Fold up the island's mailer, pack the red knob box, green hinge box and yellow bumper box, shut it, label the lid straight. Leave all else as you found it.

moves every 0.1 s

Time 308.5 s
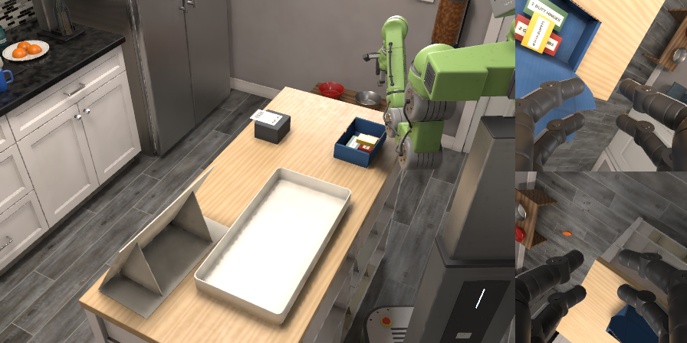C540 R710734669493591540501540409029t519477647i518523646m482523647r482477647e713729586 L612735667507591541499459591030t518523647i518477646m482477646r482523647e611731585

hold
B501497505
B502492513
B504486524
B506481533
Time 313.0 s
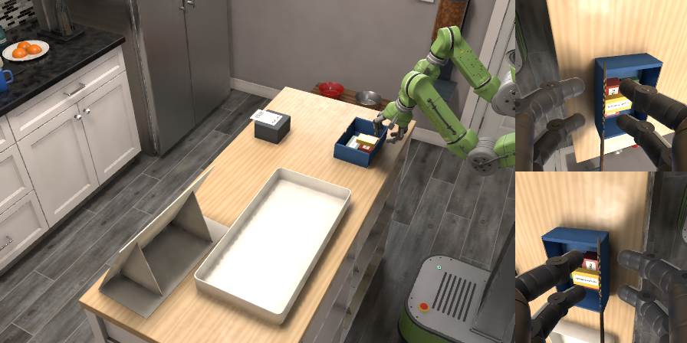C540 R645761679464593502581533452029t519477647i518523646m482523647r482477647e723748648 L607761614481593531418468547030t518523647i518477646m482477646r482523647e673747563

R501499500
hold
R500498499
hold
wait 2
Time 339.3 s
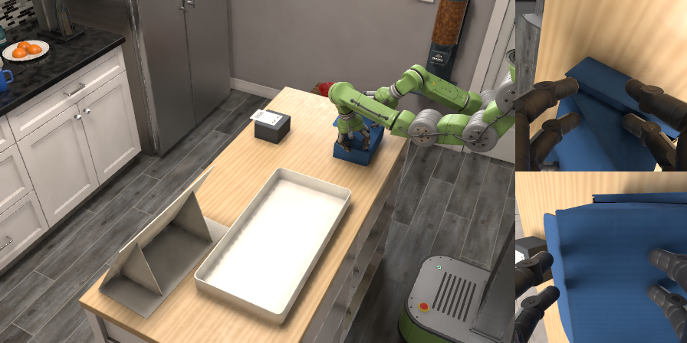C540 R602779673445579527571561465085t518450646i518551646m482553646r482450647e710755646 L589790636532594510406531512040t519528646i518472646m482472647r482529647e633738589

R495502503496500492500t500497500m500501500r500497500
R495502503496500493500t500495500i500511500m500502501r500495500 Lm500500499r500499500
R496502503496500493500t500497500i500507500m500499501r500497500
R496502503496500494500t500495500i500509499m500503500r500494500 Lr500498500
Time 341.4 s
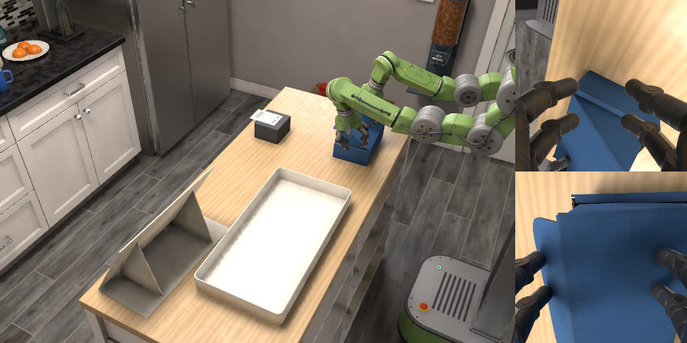C540 R597783675476596512587526458096t518444647i518556647m482556647r482445647e686742653 L584779626530595510405529513040t519528646i518472646m482472646r482528647e632732584

R502504500497500495500t500505500i500491501 L493478485502509512500
R503504499497500495500t500505500m500493501r500507500 L496481489503510515500
R503504499497500495500t500505500i500492501m500493501r500507500 L498482490503510515500
R504504499498500496500t500505500i500492500m500493500r500508500 L498484490503510515500
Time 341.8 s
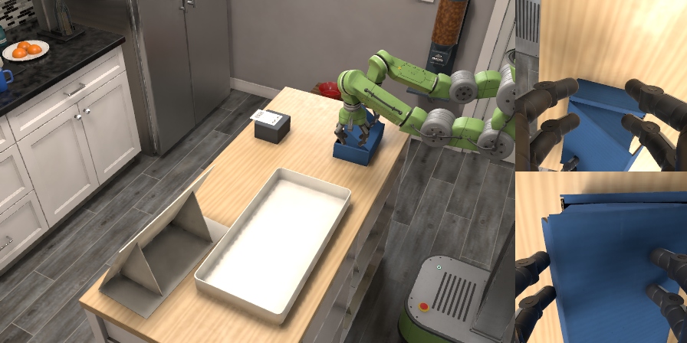C540 R598785675484598507588518456087t518448647i518551647m482551647r482448647e682739654 L581771621511599512404507528040t519528646i518472646m482472646r482528647e639732580

R504503499498500496500t500506500m500494500r500508500 L497484490503510515500
R504503498498500496500t500506500i500494500m500494500r500509500 L497484490503510515500
R504503498498500497500t500507500i500494500m500495500r500510500 L498486492502509513500
R505503498499500498500t500507500i500494500m500494500r500510500 L499492495501505507500
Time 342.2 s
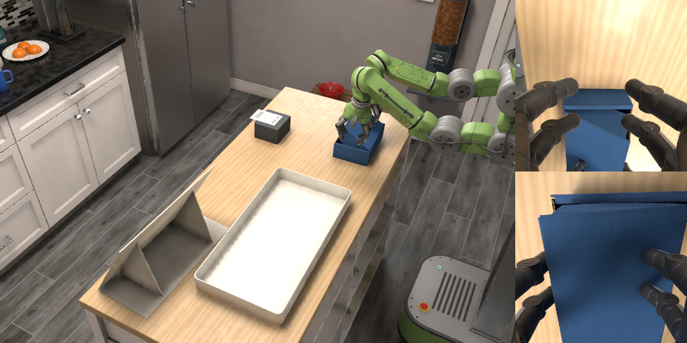C540 R599786674489599505589512456077t518453647i518545647m482545647r482453647e681737655 L579766617493599516409487540040t519528646i518472646m482472646r482528647e646736576

R505502498499500498500t500508499i500492499m500493499r500512499 Le510476494
Rt500509499i500490499m500491499r500513499 L501499500500500500500
Rt500511499i500488499m500489499r500515499 Le509477496
Rt500512499i500485498m500485498r500517498 Le509476495
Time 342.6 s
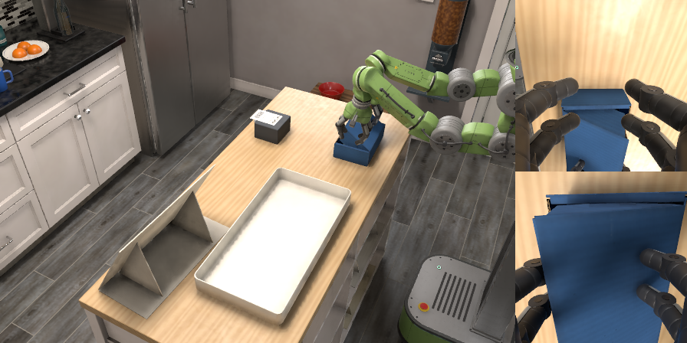C540 R600786673491599504589510456066t518460646i518542646m482541646r482460647e680737655 L579765617493598516409487540040t519528646i518472646m482472646r482528647e646736576

Rt500512499i500482498m500482498r500517498 Le509476495
Rt500512498i500479497m500480497r500517497 Le509476495
Rt500509499i500483498m500483498r500512498 Le509476495
Rt500504500i500490499m500491499r500506499
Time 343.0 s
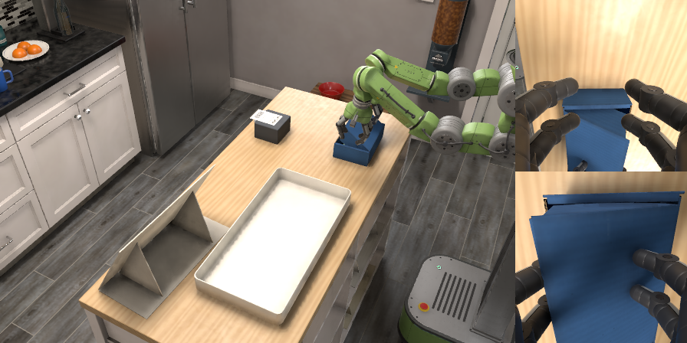C540 R600785673492600504589509456052t518468645i518536646m482535646r482469645e680736655 L579765617493598516409487540040t519528646i518472646m482472646r482528647e646736576

R500503501t500504500i500490499m500491499
R500504501500500500500t500502500i500492500m500492500r500503500
R498507502498500496500t500501500i500494500m500494500r500501500
R496511503497500493500i500495500m500496500r500500501
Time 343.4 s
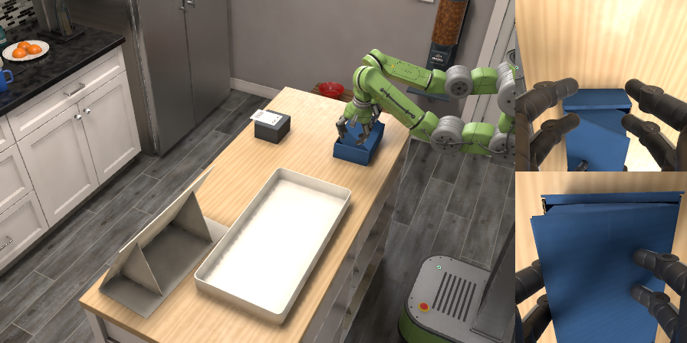C540 R599786674497600501590503456054t518466646i518536646m482536646r482467646e677734656 L579765617493598516409487540040t519528646i518472646m482472646r482528647e646736576

R495512503496500491500t500500501i500497500m500497500r500499500
R496513503495500490500m500498500
R497513503495500490500t500501500i500497500
R498511502496499492500t500501500i500498501m500498501r500501500
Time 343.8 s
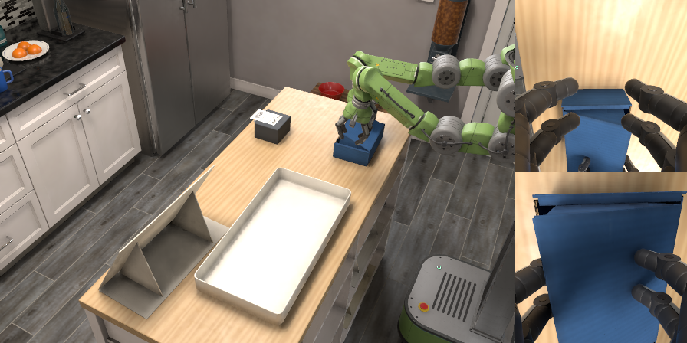C540 R598790674513599493589485456058t518464647i518537646m482537646r482464647e666726660 L579766617493598516409487540040t519528646i518472646m482472646r482528647e646736576

R500507501t500493501i500506502m500506502r500493501
R501504501501499502500t500481501i500517502m500518502r500482501
R501503501502500504500t500477499i500523500m500523500r500477499
R500501500502500504500t500482498i500521498m500521498r500480498
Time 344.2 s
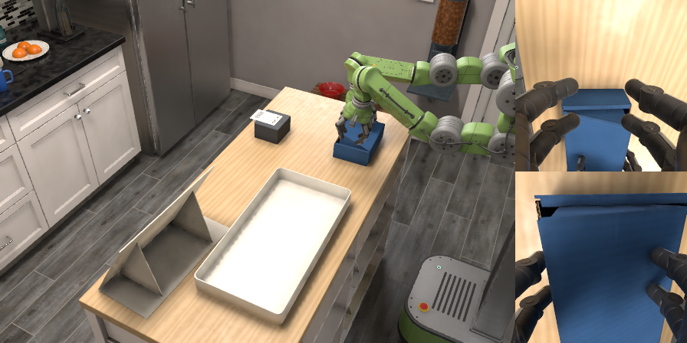C540 R597792675513599493589485457097t518443647i518556648m482555648r482444647e664725661 L579765617493598516409487540040t519528646i518472646m482472646r482528647e646736576

R499499500502500504500t500490499r500485498
R499498501502500504500i500504499m500505499r500495499
R498498502t500499500m500501500r500501500
R498498501501500503500t500501500m500499501
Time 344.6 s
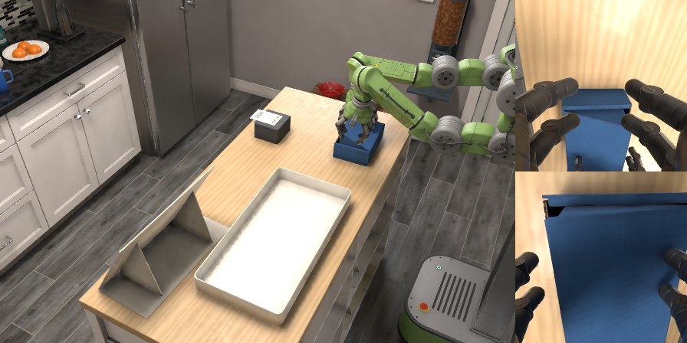C540 R596791676509599496589490457110t518437647i518563646m482563646r482437646e666727660 L579765617493598516409487540040t519528646i518472646m482472646r482528647e646736576

R498498501501500503500
R499499501501500503500m500499500
R499499501501500502500
R499499502501500502500i500499500
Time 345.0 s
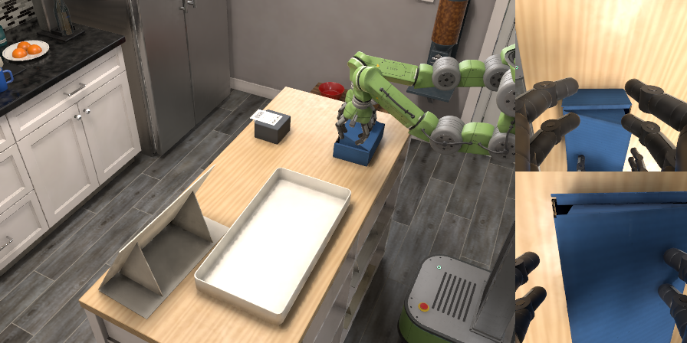C540 R595791676505600497590494456110t518438647i518563646m482563646r482438646e667728660 L579765617493598516409487540040t519528646i518472646m482472646r482528647e646736576

R498499502501500502500
R498499502501500502500i500498501
R497499502i500497501m500497501
R498500502501500502500
